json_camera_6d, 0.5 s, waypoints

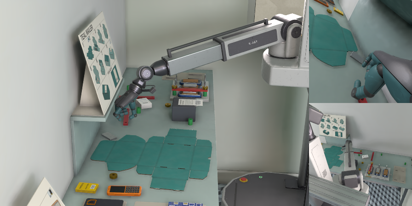R -131 79 2241, -3 94 35, -81 18 -55, 22, tips 16 19 107, 17 76 105, 6 35 85, -8 31 76, -18 32 69. Base. Camera 941, 0 -93 -37
{"arm": {"position": [-0.131, 0.079, 2.241], "rotation": [0.581, 0.299, -0.757, -0.813, 0.177, -0.554], "gripper": 0.022, "thumb": [0.016, 0.019, 0.107], "index": [0.017, 0.076, 0.105], "middle": [0.006, 0.035, 0.085], "ring": [-0.008, 0.031, 0.076], "little": [-0.018, 0.032, 0.069]}, "base": [0.000, 0.000, 0.000]}

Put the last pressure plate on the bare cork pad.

{"arm": {"position": [-0.141, 0.094, 2.241], "rotation": [0.638, 0.285, -0.715, -0.770, 0.231, -0.595], "gripper": 0.022, "thumb": [0.016, 0.018, 0.105], "index": [0.016, 0.077, 0.104], "middle": [0.006, 0.036, 0.087], "ring": [-0.009, 0.032, 0.078], "little": [-0.018, 0.033, 0.070]}, "base": [0.000, 0.000, 0.000]}
